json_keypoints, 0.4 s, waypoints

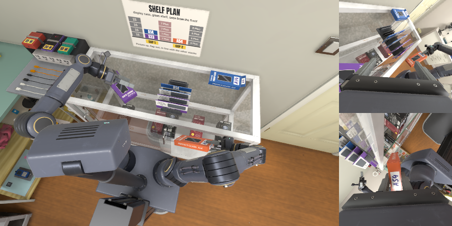R 223 -329 1131, 12 86 -49, -75 -25 -62, 29. L 412 138 1282, 17 -78 -60, -62 -56 56, 110. Base. Camera -34 -187 1949, 43 11 -90, 23 -97 -1
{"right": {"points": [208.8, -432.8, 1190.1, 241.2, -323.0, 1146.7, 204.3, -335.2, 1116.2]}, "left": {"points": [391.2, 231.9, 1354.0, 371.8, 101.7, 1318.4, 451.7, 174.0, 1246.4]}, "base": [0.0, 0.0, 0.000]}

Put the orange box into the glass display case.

{"right": {"points": [103.7, -474.6, 1062.3, 180.4, -387.6, 1024.4, 151.0, -387.0, 991.8]}, "left": {"points": [398.0, 236.7, 1357.6, 415.7, 113.1, 1302.7, 446.1, 216.9, 1231.5]}}
